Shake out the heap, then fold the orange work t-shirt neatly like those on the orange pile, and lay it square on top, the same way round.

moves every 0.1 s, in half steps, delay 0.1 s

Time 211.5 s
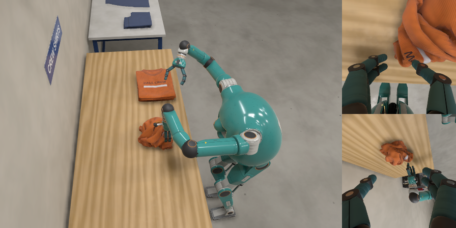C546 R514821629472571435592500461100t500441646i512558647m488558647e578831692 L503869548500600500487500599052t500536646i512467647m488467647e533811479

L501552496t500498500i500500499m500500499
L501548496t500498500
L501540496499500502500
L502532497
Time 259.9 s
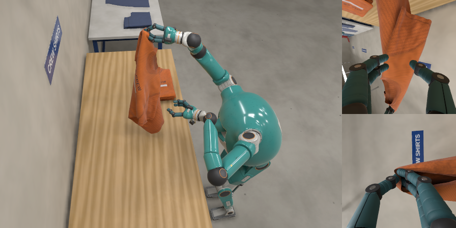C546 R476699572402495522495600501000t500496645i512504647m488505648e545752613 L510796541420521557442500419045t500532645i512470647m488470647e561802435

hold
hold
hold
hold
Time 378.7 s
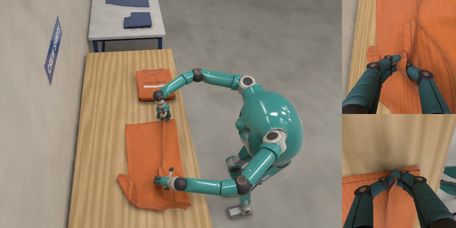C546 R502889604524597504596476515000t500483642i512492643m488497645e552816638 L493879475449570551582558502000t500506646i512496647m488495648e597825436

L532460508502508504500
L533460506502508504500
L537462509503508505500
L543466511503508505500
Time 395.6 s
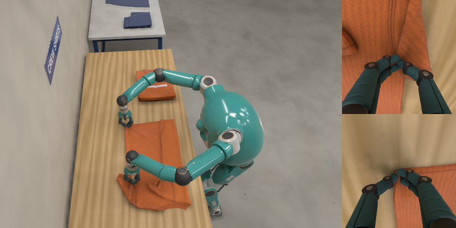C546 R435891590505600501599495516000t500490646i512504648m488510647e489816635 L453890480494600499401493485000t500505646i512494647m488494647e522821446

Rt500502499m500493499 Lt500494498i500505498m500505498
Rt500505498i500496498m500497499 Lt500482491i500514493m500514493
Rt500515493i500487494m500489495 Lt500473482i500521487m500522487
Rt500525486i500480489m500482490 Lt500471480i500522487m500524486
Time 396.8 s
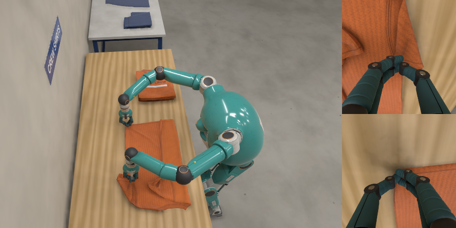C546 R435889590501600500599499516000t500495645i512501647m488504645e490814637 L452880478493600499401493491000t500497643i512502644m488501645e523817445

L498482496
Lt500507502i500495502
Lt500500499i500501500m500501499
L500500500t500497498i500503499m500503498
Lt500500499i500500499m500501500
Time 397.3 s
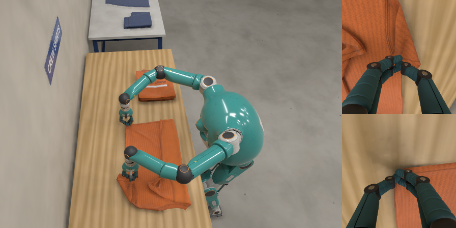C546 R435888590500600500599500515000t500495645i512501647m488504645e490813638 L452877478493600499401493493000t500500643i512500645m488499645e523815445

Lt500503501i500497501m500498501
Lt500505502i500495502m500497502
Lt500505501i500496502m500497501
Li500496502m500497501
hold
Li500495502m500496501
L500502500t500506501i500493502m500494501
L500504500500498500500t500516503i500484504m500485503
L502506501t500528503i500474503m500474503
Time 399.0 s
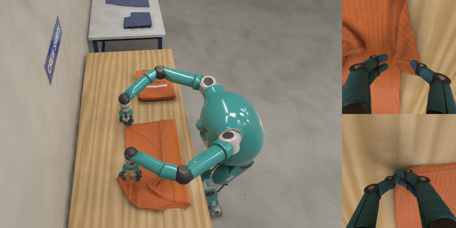C546 R435888590500600500599500516000t500495645i512501647m488504645e490813638 L452880478493600499401493486048t500533645i512468647m488468647e523816445

Lt500499500m500501500
L500502500
Lt500499500i500501500
Lt500499500m500501500
L500502500
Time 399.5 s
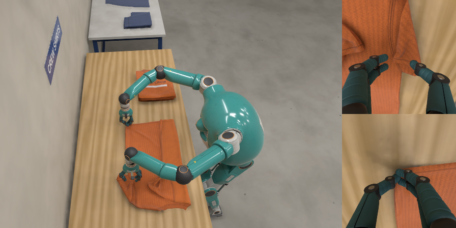C546 R435888590500600500599500515000t500495645i512501647m488504645e490813638 L452881479493600499401493485045t500532645i512469647m488469647e523816445

L498510499
L498518496
L498524496
L498528496
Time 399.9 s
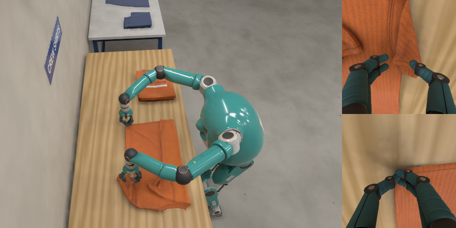C546 R435888590500600500599500515000t500495645i512501647m488504645e490813638 L452883478493600499401493485045t500532645i512470647m488470647e523817445

L498528496
L498526496
L498524496
L498518496
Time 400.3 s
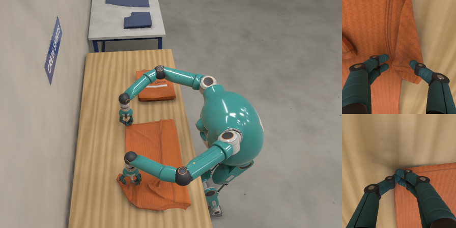C546 R435888590500600500599500515000t500495645i512501647m488504645e490813638 L452889477493600499401493485045t500532645i512470647m488470647e522820446

L498508499
L500502500
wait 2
L500502500
L500504500t500497500i500503500m500503500
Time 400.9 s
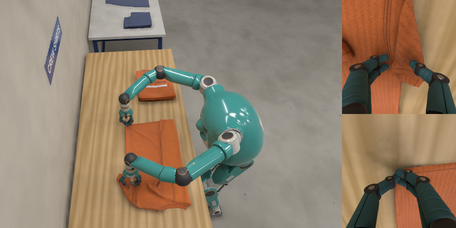C546 R435888590500600500599500515000t500495645i512501647m488504645e490813638 L452891477493600499401493485045t500532645i512470647m488470647e522821446

L502504501t500495499i500504499m500504499
L504502501t500497500i500503500m500504500
L504500501t500497500i500503500
L504500501t500487496i500511497m500511497
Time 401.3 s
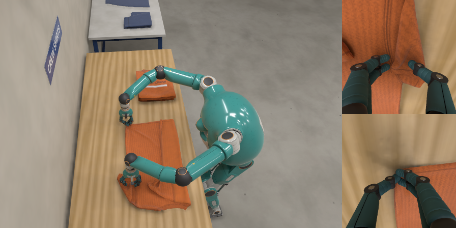C546 R435888590500600500599500515000t500495645i512501647m488504645e490813638 L452892477493600499401493485038t500528645i512473646m488473646e522822445

L504500501t500475491i500520494m500520494
L506500499t500472488i500523492m500523492
L504500501t500480491i500518494m500518494
L504500501t500489497i500511497m500512497
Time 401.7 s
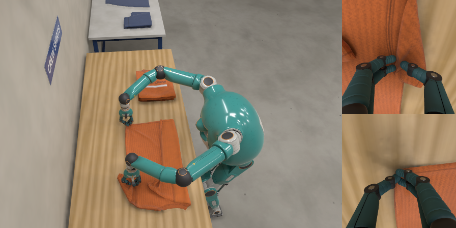C546 R435888590500600500599500515000t500495645i512501647m488504645e490813638 L453892477493600499401493485000t500507638i512490642m488490642e523822445

L504500501t500492498i500509498m500509498
L504500501t500490497i500510497m500510497
L504502501t500490496i500512496m500511496
L504502501t500488495i500513495m500513495
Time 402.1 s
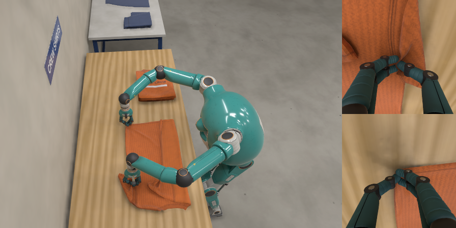C546 R435888590500600500599500515000t500495645i512501647m488504645e490813638 L454892477493600499401493484000t500505639i512492643m488492643e524821444

L504500501t500486493i500515494m500514494
L504500501t500485492i500515493m500515493e501492498
L504500501t500484491i500516492m500516492
L504500501i500516492
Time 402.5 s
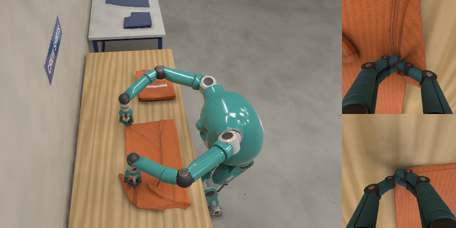C546 R435888590500600500599500515000t500495645i512501647m488504645e490813638 L455892478493600499401493485000t500504640i512493644m488493644e524821444

Lt500484491m500516492
Li500516492
hold
Li500517492
Lm500517492
hold
Lt500483490
Li500517492
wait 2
L498484496500502500500t500482490
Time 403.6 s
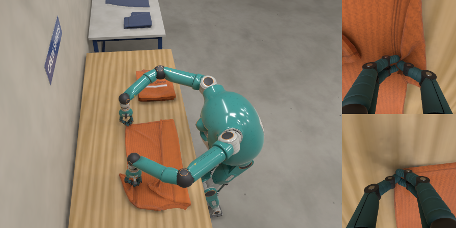C546 R435888590500600500599500516000t500495645i512501647m488504645e490813638 L455892478493600499401493485000t500504641i512494644m488494644e524820443

L497468495500506500500m500517491
L495460493499508502500i500517491
L495460493499508502500t500482489i500518491m500518491
L496460492498508499500
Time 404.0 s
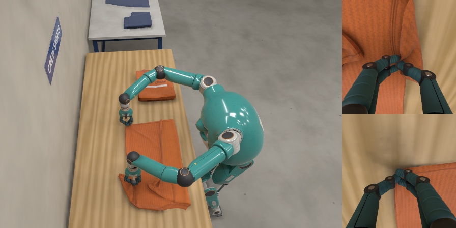C546 R435888590500600500599500515000t500495645i512501647m488504645e490813638 L455887477493600499401493488000t500504641i512493645m488494645e525818443

L495464493498506499500
L498478496500504500500
hold
hold
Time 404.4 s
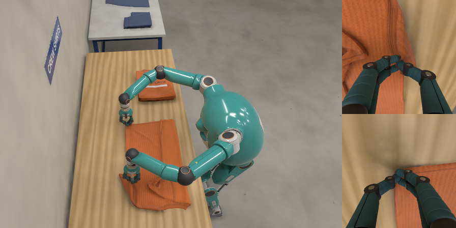C546 R435888590500600500599500515000t500495645i512501647m488504645e490813638 L454879475493600499401493493000t500504641i512494645m488494645e525815443

hold
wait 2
R504494501499500504500 L502480494500510500500
R509488502499500507500 L506458489497520500500
R513484503499500507500 L508446486497522500500
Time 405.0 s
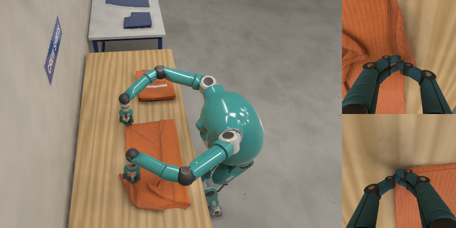C546 R436888590499600500599501516000t500495645i512501647m488504645e490812639 L454878475493600499400493496000t500504641i512494645m488494645e525814442

R513486503499500504500 L508450486497524500500
R510486503499500504500 L508452483497524500500
R510486503499500507500 L510452487499524502500
R522484505498500509500 L526458490499522502500
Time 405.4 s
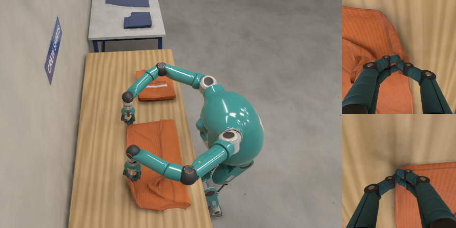C546 R438884591494600499599506515000t500495645i512501647m488504645e493809645 L456866471492600498402492515000t500504641i512494645m488494645e529808439

R533482506497500510500 L541464494498522503500
R538480507498500512500 L548466494495524503500
R538480507498500512500e523476536 L548466494495524503500
R538480507498500512500e524476534 L546468493498522503500
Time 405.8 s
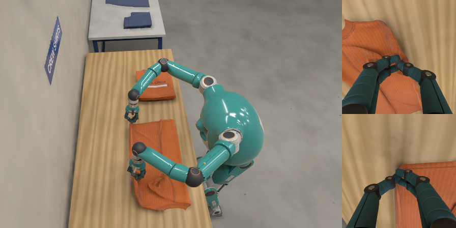C546 R445880592485599498598515515000t500495645i512501647m488504645e497804653 L464858470489599497406490533000t500504641i512494645m488494645e537804433

R536482506497500510500e524484534 L548472494498522503500
R529490505497500510500e519488525 L547486499498518503500
R523502506498498509500 L548504504497514500500
R519504502499498507500 L546512506497512500500
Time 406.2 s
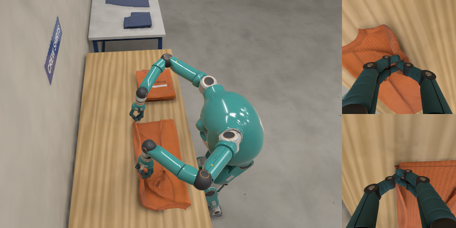C546 R451877593478597497596522515000t500495645i512501647m488504645e501802658 L473853469486599497411488545000t500504641i512494645m488494645e544802429

R520506503499500504500 L545512508499512502500
R520506503498500506500 L546512506499512502500
R519506505499500507500 L546512506499510502500e537490486
R519506505499500507500 L546512506497510500500
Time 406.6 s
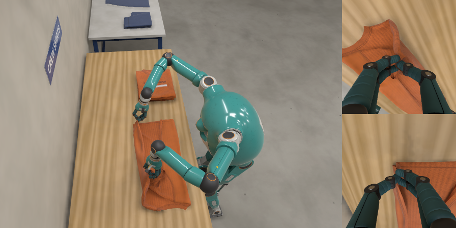C546 R456878594473596496595527515000t500495645i512501647m488504645e504802661 L483856470484599497416488553000t500504641i512494645m488494645e551802425

R520506503498500506500 L545512508497512500500
R519510505498500506500 L543524506499510502500
R518512504501500506500 L543534506499508502500
R519514502501500506500 L545540505499508502500
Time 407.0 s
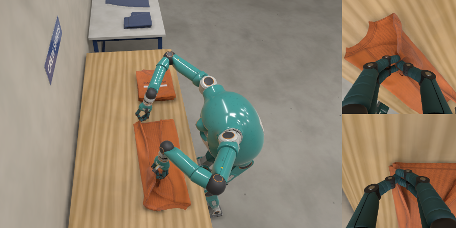C546 R460880595468594495593533515000t500495645i512501647m488504645e506802664 L494860471482598497421488560000t500504641i512494645m488494645e560800421

R519514502498500506500 L542540505499508502500
R518514504498500506500 L543540506499508502500
R516512505499500504500 L542538505498508503500
R510508503499500504500 L526524503
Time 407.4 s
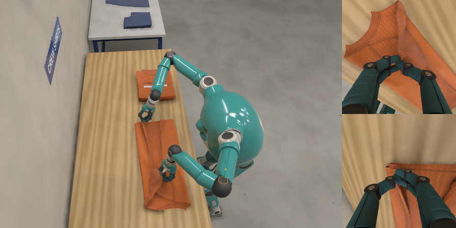C546 R463882595464593494592536515000t500495645i512501647m488504645e507803666 L503868472481598497424487564000t500504641i512494645m488494645e564801420

hold
hold
hold
L500500500
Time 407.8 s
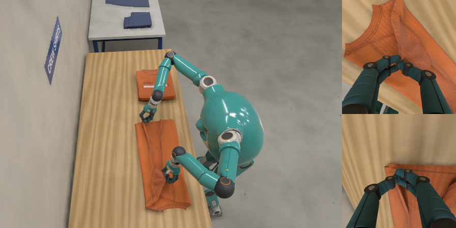C546 R465883596462592494591538515000t500495645i512501647m488504645e508804667 L506871473480598497426487566000t500504641i512494645m488494645e567801419

hold
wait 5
R504504501 L507512501500502500500
R509506502500500503500 L514522501
R512508502499500504500 L519526502500502500500
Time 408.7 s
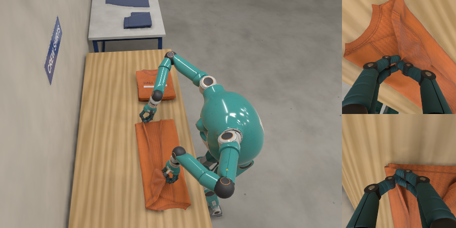C546 R465884596462592494591538515000t500495645i512501647m488504645e508804667 L506872473480598497426487566000t500504641i512494645m488494645e567802419

R512508502499500504500 L519526502500504500500
R510510503499500504500 L519528502
R512510504t500527483 L519528502500504500500
R512512504500500503500 L519530502498502499500
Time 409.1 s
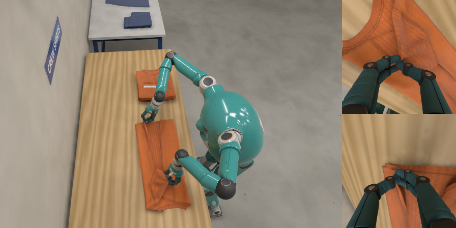C546 R467886596459591494590541515000t500495645i512501647m488504645e508805668 L510877473480598497428487568000t500504641i512494645m488494645e568803419

R510512503 L518532504500500497500
R510514503499500502500 L515534504501500496500
R510514503499500502500 L514532501501500496500
R508508503 L510520500
